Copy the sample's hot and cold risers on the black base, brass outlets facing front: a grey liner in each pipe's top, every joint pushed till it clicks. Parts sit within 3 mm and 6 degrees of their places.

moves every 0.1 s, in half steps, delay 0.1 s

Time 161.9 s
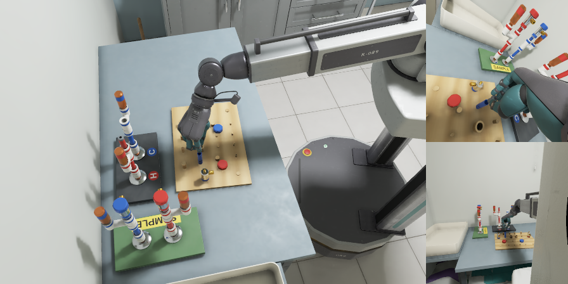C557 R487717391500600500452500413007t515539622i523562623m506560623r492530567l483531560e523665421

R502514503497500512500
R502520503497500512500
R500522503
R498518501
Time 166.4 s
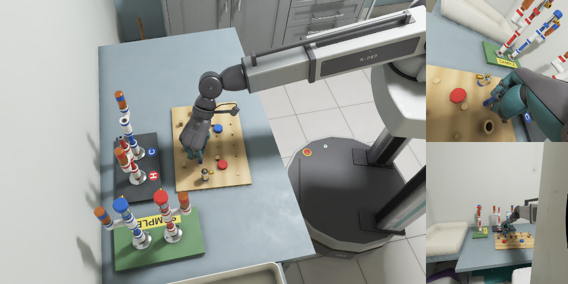C557 R487730391500600500452500412008t516536621i523559622m506559623r492530573l483531564e521675421

R498456501t500513496r500499496l501500497
R495430504r500499496l501500497
R484412505500502500500t501514495m500493497r500499496l501500497
R463410508500506500500t501515494i499494498m500492497r500499496l500500498
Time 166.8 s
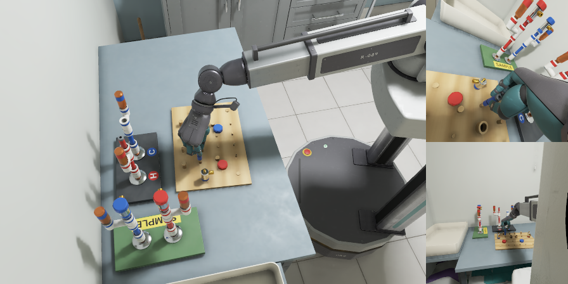C557 R486719391500600500452500413006t515537622i523558622m506558622r492529569l484530560e520664421

R442416510500510500500t501516493i499493498m500491496r500500496l500500498
R430424512500514500500t501517493i498492498m499490496l500501499
R426428513498514501500m499489495r500500497
R427428514498514501500
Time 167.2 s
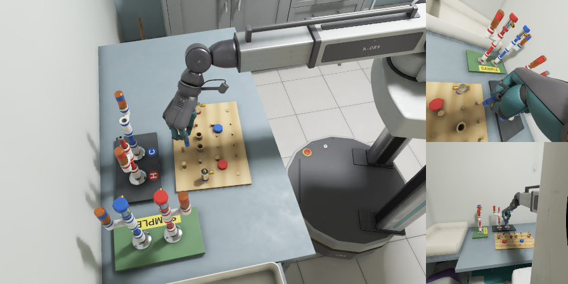C557 R474701393500600500445500417006t515537622i523558622m506558623r492529565l483531557e509650421

R427428514500514500500
R426428513500514500500
R427430514501514502500
R427428514500514503500
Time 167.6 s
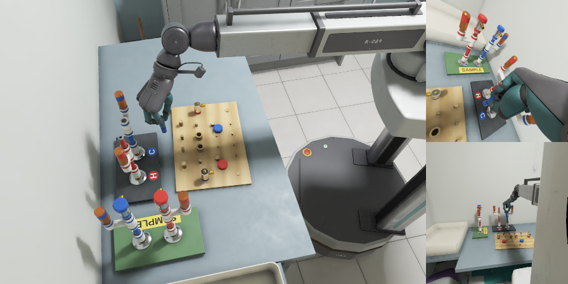C557 R458686395501600500437500423006t515537622i523557622m506558622r492528564l483531557e496637422

R429428513498514501500
R429428513500514500500
R429434513500514500500
R437466511500512503500
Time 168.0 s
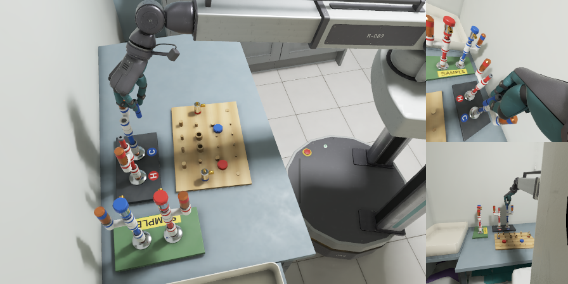C557 R443670398501600500429501430006t515537622i523557622m506558622r492528564l483531557e483623422

R449502510500510503500
R469528506
R491538505
R500526503
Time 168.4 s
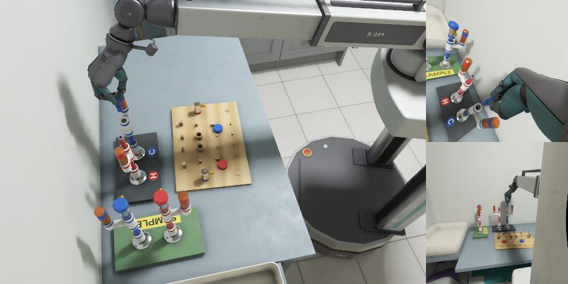C557 R434672399500600500425500434006t515537622i523557622m506558622r492528564l483531557e477627423

R501508502
hold
hold
hold
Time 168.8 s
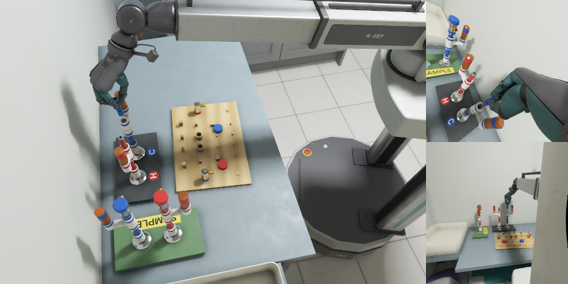C557 R434674399499600500425500434006t515537622i523557622m506558622r492528564l483531557e478628422

R501512504t500517493r499501498
R501526504503500500500
R502532503504500502500
R501530502
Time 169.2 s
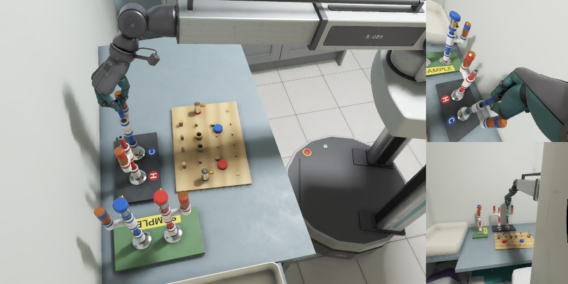C557 R434678399499600502425500434006t515537622i523557622m506558622r492529564l483531556e478632422

R501522502
R500514503
R500508503
hold
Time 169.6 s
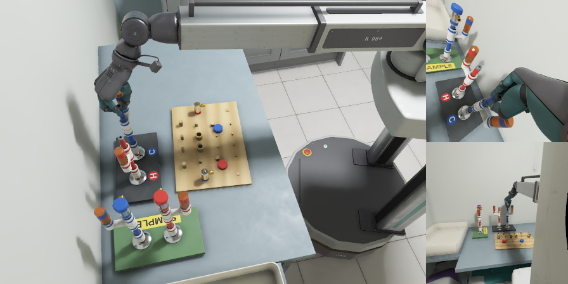C557 R435682399498600502425500434006t515537622i523557622m506558622r492529564l483531556e478635422

hold
hold
R500504503t501521491i499491497m499487494
R500514503t501522490i499490497m499486493
R500520503i498490497
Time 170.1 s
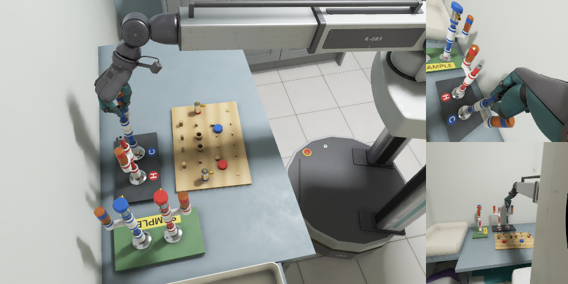C557 R434684399498600502425500434005t514537622i524557622m506558622r492529564l483531556e478636422

R501520502t502522490
R501518502i498492497
R500516503
R501516504
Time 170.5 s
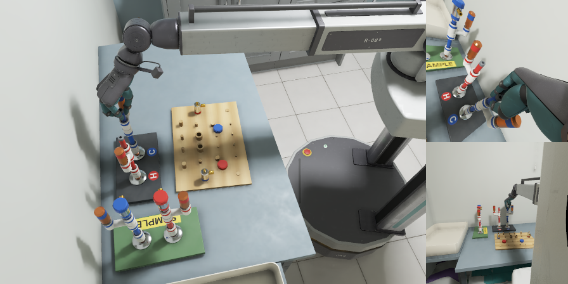C557 R435687399498600502425500434005t514537622i523556621m507558622r492529564l483531556e479639422

R500516503
R500516503
R498518504
R498518504
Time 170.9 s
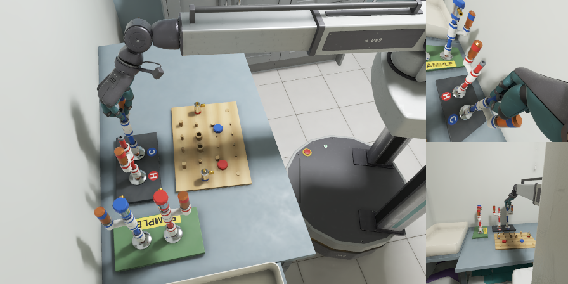C557 R435687399498600502425500434005t514537622i524556621m506558622r492529564l483531556e479640422

hold
R500518503
hold
Rt504524488m499488494
R498520504
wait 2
R500508503t503518492i498494498m499491496r500500499
R500500503t501506498i499498499m500497499l501500500
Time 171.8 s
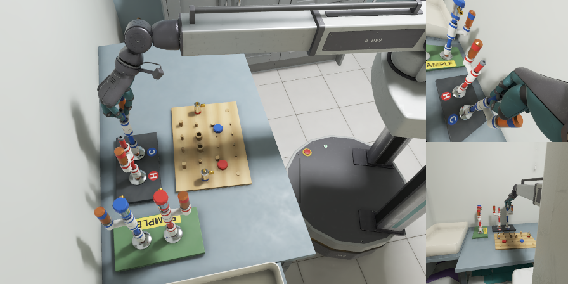C557 R435687399498600502425499434004t514538621i524556621m506558622r492529564l483531556e479640422

R500500503t500499500i501500500m501500500r499500500l499500500
Ri501500500r499500500l499500500
Ri500501500m500501500r500500499l500500501
R500498503t500500499r501500500l501500500
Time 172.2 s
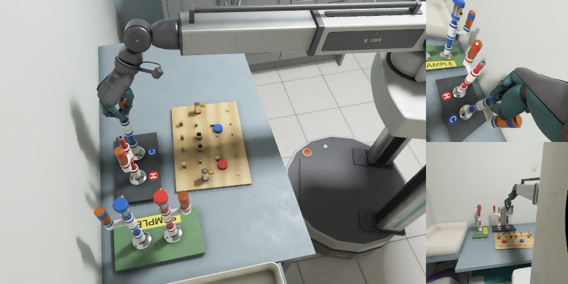C557 R435687399498600502425500434008t514535621i525558622m507560623r492529564l482531556e479639422

R500478503t500497500i499503501m499503500
R504456505500502500500t500493500i500509501m500507499r500500503l501500504
R526440513500504500500t500490501i500514501m500511500l501499507
R552442520499508498500t501489501i500513500m500512500r499501509l500500506
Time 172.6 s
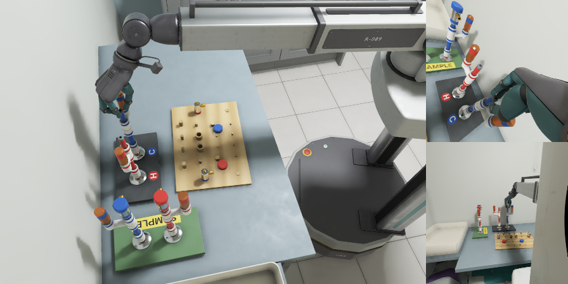C557 R437679400498600502424500435023t514529621i524567623m506568622r492529567l483531560e481633422

R573478529499512498500t501489501i500510500m500511501l500501508
R584524533500514500500i500505499m500506500l500501505
R586556534499512498500t500496500m500501500r500501503
R583570534499512498500r500501503l500501502
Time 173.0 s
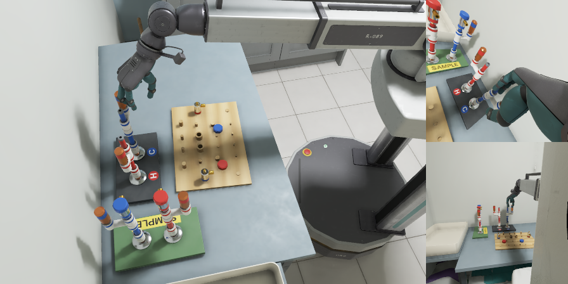C557 R454682406499600501419500442043t515519622i524576623m506577623r492530575l482531566e499635427

R579572532499512498500l500501502
R578572531500512497500r500501502l500501504
R578572531500512497500
R578574531500512500500l500500502
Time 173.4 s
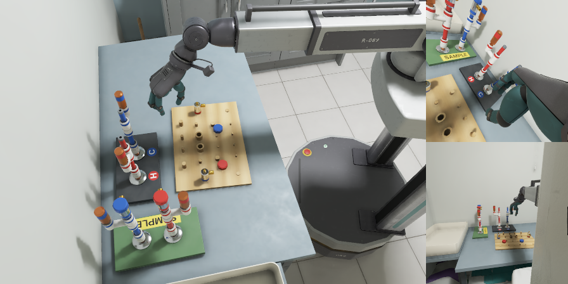C557 R470697412499600501414500450043t515518622i524576623m506576623r492531578l482532569e518648431

R580574531500512500500l500500501
R580572531500512497500l500500501
R578572531500512497500
R576574532500512497500
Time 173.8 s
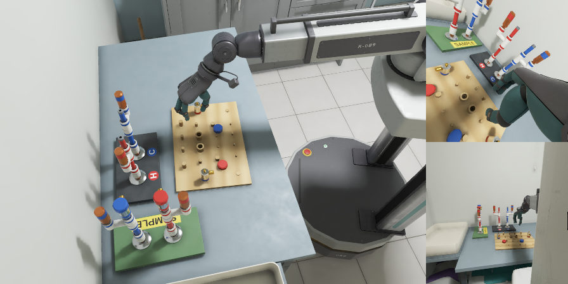C557 R487713418500600500409500458043t515518622i524576623m506576623r492532578l482532570e536661434

R573576529499512498500
R563574525499510498500
R541566516
R520554510502502499500
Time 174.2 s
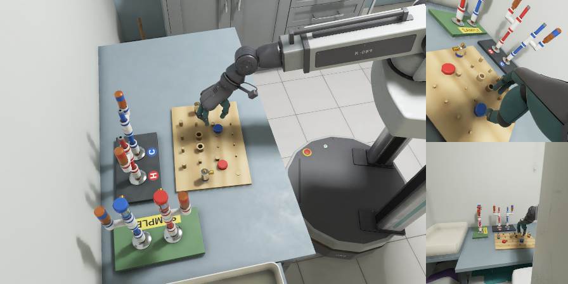C557 R500729423500600500407500464043t515518622i524576623m506576623r492532578l482532570e549674437

R505532503
hold
hold
hold
R498500501500494500500
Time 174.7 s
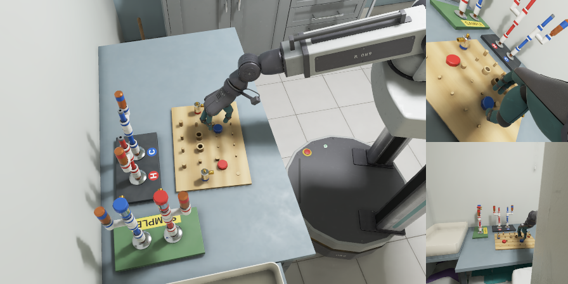C557 R501733423500600500407500464043t515518622i524576623m506576623r492532578l482532570e550677437

R498502501500488500500
R500504503500484500500
R500506503497482500500
R498514501497484500500
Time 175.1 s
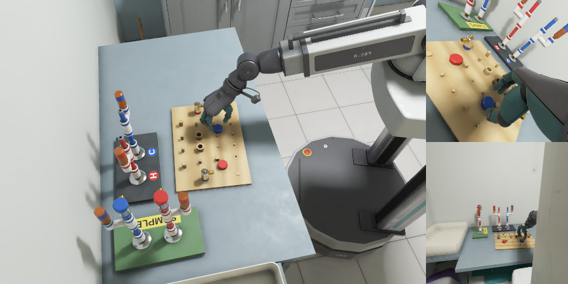C557 R501733424500600500410500456043t515518622i524576623m506576623r492532578l482532570e548677439

R498524501500486500500
R500528503
R500522503
R498514501
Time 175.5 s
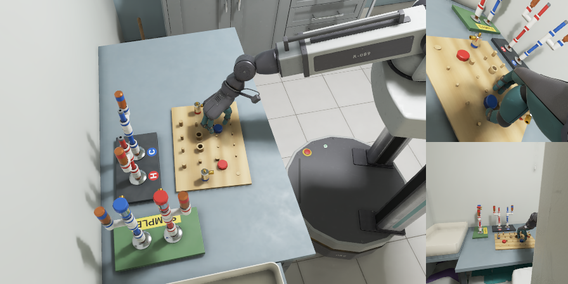C557 R501738424500600500414500449043t515518622i524576623m506576623r492532578l482532570e547682441

hold
hold
hold
R500500503t500504500i500497500m500497500
Rt500505500i500496500m500496500
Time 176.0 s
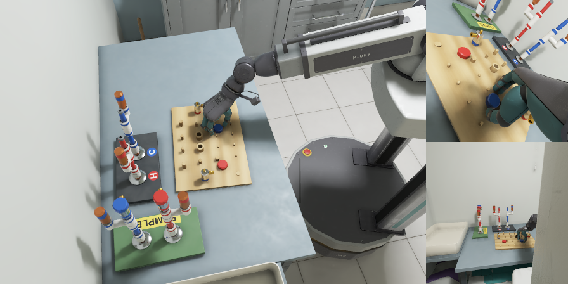C557 R501739423500600500414500449041t515519622i524576623m506576623r492532578l482532570e547682441

Rt500505500i500496500m500496500
Rt500504500i500496500m500496500
Rt500504500i500496500m500496500
Rt500504500i500496500m500496500
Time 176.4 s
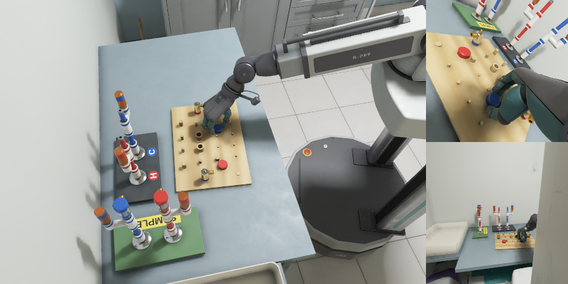C557 R501739424500600500414500449030t515525622i524570623m506570623r492532578l482532570e547682441

Rt500504500i500496500m500496500
Rt500499500i500501500m500498500
R498502501t501508498i499498500m500497499r500499498l500500499
Rt501517495i499493499m500494498r500499496l501499497
Rt502522492i499490498m499491496l502499496
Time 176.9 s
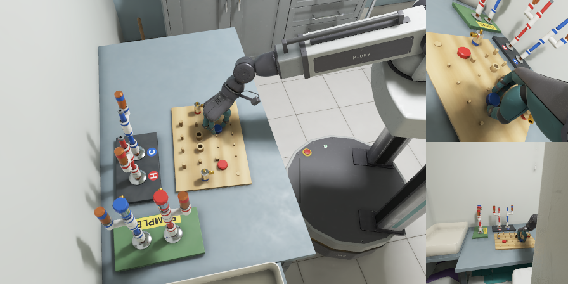C557 R501739423500600500414500449026t515527622i524569623m506568623r492531577l482532569e547682441

Ri499490498r500499496l502499496
Rt502521493i498488497m500489496r500499496l502500496
Rt502520493r500499496l501499496
Rr500499496l501499496
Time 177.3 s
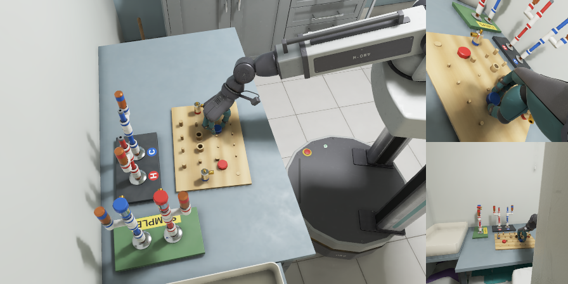C557 R501739423500600500414500449025t515528622i524568623m506567622r492530572l484531563e547682441

Rr500499496l500499496
Rr500499496
Rr500499496
Rr500499496l500501499
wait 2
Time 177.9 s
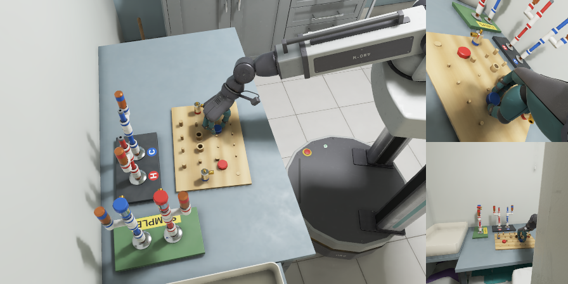C557 R501739423500600500414500449025t515528622i524568623m507567622r492528566l483530558e547682441

R498482497r500500497l501501499
R496462488
R492452463500504500500
R486450440500510500500
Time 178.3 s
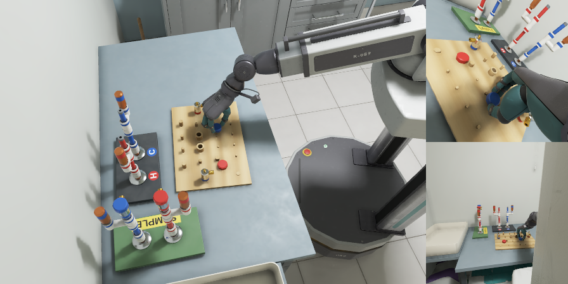C557 R500733420500600500413500450025t515528622i524568623m507567622r492528565l483531557e547677437

R482454422500512500500
R480456416500512500500
R479458415500514500500
R479458415498514501500
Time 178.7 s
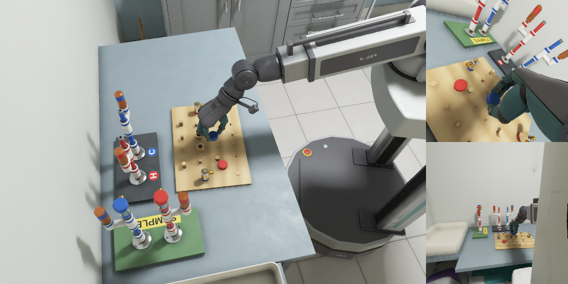C557 R497723402501600501409501459025t515528622i524568623m507567622r492528565l483531556e544669421

R482458415498512501500
R482460415498512501500
R480464416498512501500
R481474424500512500500
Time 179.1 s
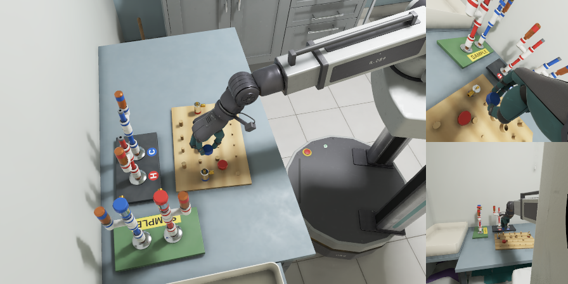C557 R493715384500600500405500467025t515528622i524568623m507567622r492528565l483531556e541662404

R488500449500508500500
R494522477
R498522494497502500500
R498508501
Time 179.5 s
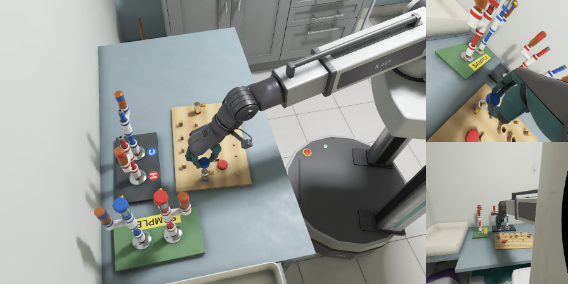C557 R491717376500600500404500471025t515528622i524568623m507567622r492528565l483531556e540664397

hold
hold
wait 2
R498514504
R498530504498500501500
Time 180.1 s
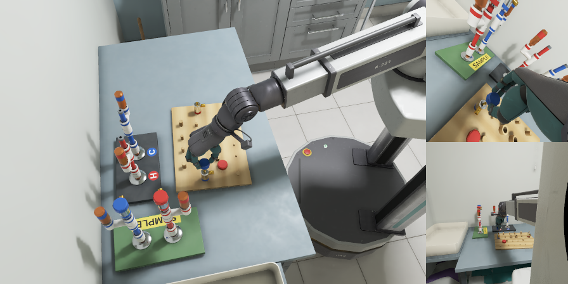C557 R491718376500600500404500472025t515528622i524568623m507567622r492528565l483531556e540665397

R498538504
R500536503500500503500
R498528501
R498520501
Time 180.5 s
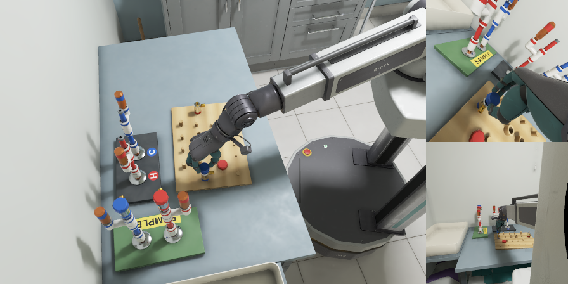C557 R491725376499600499404498472025t515528622i524568623m507567622r492528565l483531556e540671397

hold
R500502503
hold
hold
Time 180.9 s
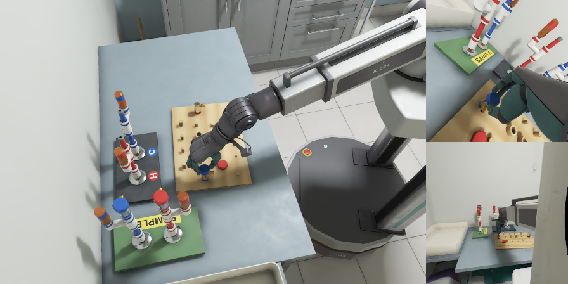C557 R491726376499600499404498472025t515528622i524568623m507567622r492528565l483531556e540672397

R498502501t501523491i499487497m499488496r499501498
R500506503t502526489i498485496m499486495
R500512503t502527489
R497514502l500500501
R498514501
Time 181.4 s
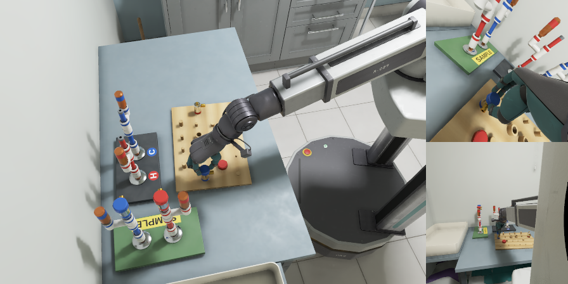C557 R491728376498600499404498472024t515529622i524568623m506567622r492529564l483531556e540674397

R500516503
hold
R497510502
hold
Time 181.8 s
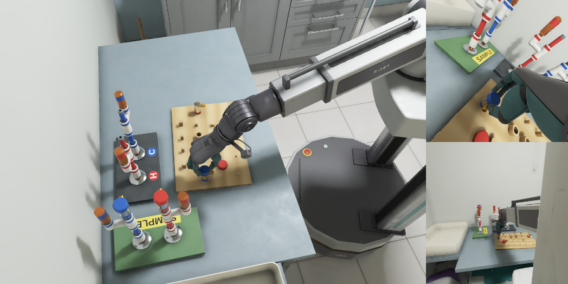C557 R491728376498600499404498472024t515529621i524568623m506567622r492529564l483531556e540674397

R500512503
hold
hold
R498484504t504529488i498483496m500485494
R497452502t504531486i498482495m500484493
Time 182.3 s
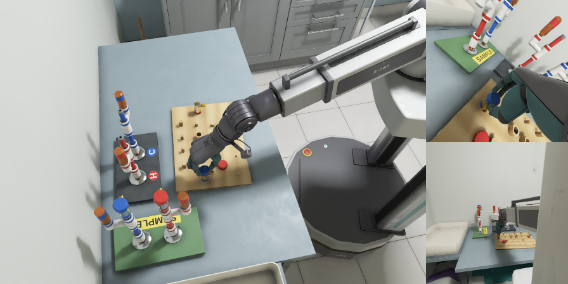C557 R491728376498600499404498472024t515529621i524568623m506567622r492529564l483531556e540673397

R491420505t504532486
R483404508m499483493
R462406517
R445416523
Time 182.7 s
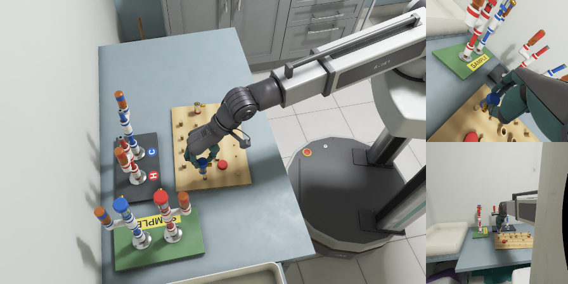C557 R488711377498600499404498472024t515528622i525567623m506567622r492529564l483531556e537658399

R435422528500498497500
R434424529
R431422529500498500500
R431422529
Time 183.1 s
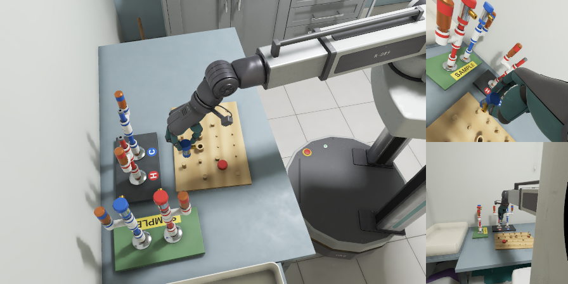C557 R475694383500600499404500471024t515528622i525567623m506566622r492529564l483531556e523644403

R433422528500498500500
R434424529
R434424529
R434422529500498500500
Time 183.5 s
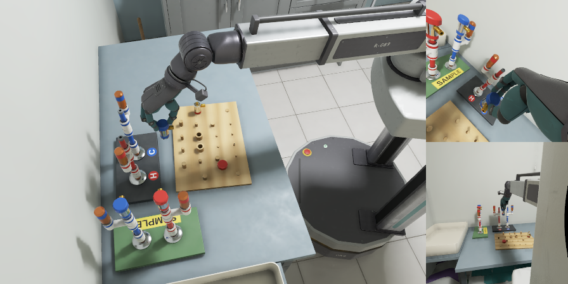C557 R461678389500600500405500470024t515528622i525567623m506566622r492529564l483531556e508630407

R433422528
R434424529
R434422529
R435428528500498500500t505533485
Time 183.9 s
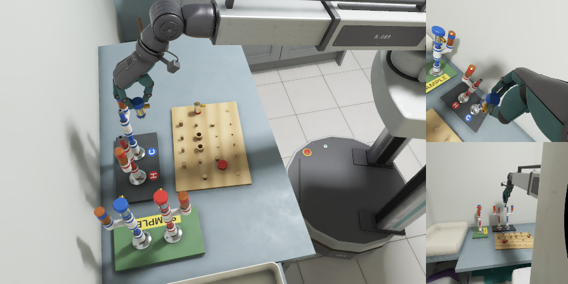C557 R447662394501600500405501469024t515528622i525567623m506566622r492529564l483531556e494615412

R438452528
R447482524
R468514515
R489532506
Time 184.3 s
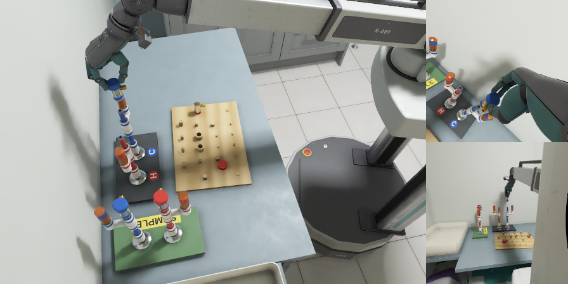C557 R435654399501600500405501468024t515528622i525567623m506566622r492529564l483531556e483611415

R500524503
R502510503
hold
R500498503
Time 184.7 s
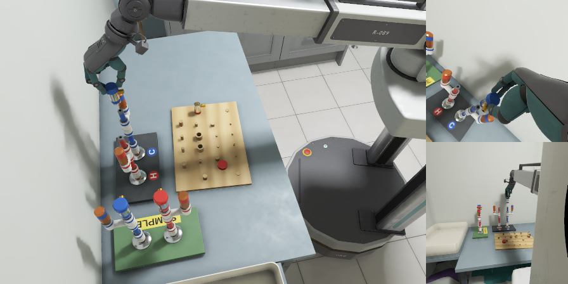C557 R434658399501600500405501468024t515528622i525567623m506566622r492529564l483531556e483614415

hold
hold
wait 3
R501514504499500498500
R501532504
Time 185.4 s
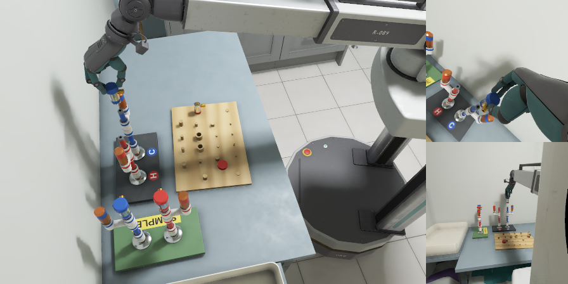C557 R434659399501600500405501468024t515528622i525567623m506566622r492529564l483531556e483615415

R498542504498500497500
R500538503
R500530503
R500520503
